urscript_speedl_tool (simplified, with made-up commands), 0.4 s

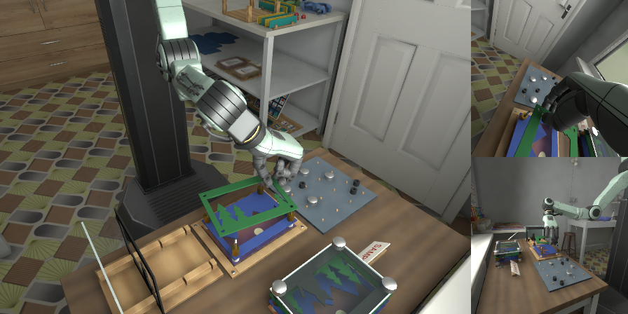R 93 483 543, 4 100 2, 93 -4 36, 6, tips 19 42 148, 31 67 150, 8 68 149, -13 51 68. Base. Camera 1304, 0 61 79, 100 -1 0

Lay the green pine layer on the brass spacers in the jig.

speedl(in_tool([-0.100, 0.016, -0.001, 0.01, -0.04, 1.20]), a=5)
rq_move(255)
set_thumb([0.003, 0.000, 0.000])
set_index([0.000, 0.000, 0.000])
set_middle([0.000, 0.000, 0.000])
set_ring([0.000, 0.002, -0.003])
set_base([0.000, 0.000, 0.000])
